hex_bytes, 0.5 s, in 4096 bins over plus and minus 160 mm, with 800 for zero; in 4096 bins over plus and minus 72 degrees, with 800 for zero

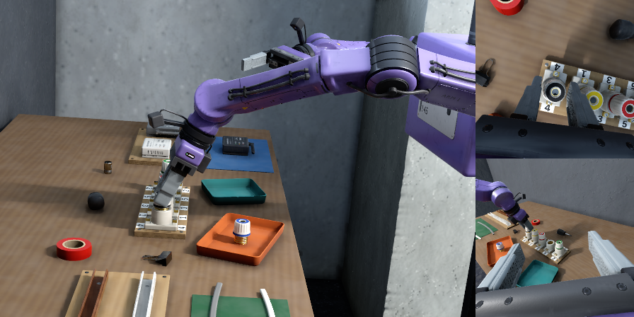R 82 347 1847, -72 16 -67, -69 -13 71, 94. L -108 532 1459, -43 90 -4, -9 0 100, 38. Camera 1412, 2 29 96, 100 -7 0

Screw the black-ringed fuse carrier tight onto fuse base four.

8017FE8028018008000007FD7F77F89CB80944697D
